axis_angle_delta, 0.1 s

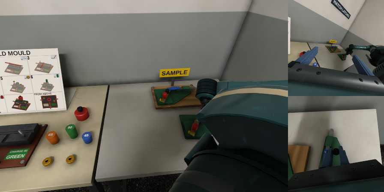R 156 -561 932, -23 -54 -81, -92 39 0, 20. L 396 58 1182, 13 -99 -7, -96 -15 24, 110. Base. Camera 90 -60 1366, 55 -54 -64, -70 -72 0

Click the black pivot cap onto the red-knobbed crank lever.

right position: 3.2 2.0 -0.5; rotation: 0.02 -0.04 1.00 6.5; gripper: 0.0
left position: 0.0 0.0 0.0
base: 0.0 0.0 0.0
